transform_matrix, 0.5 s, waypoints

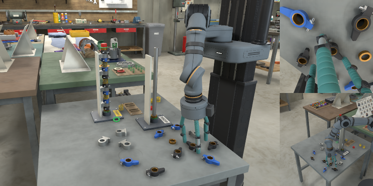R 454 310 19, -18 0 -98, 98 -5 -18, 83. Base. Camera 1066 917 529, -47 -82 -34, -87 49 1
matrix: 0.053 0.982 -0.180 0.454 0.999 -0.053 0.003 0.310 -0.007 -0.179 -0.984 0.019; gripper: 0.083
base: 0.000 0.000 0.000

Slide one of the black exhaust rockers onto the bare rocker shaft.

matrix: 0.053 0.982 -0.179 0.454 0.999 -0.053 0.003 0.310 -0.006 -0.179 -0.984 0.035; gripper: 0.072
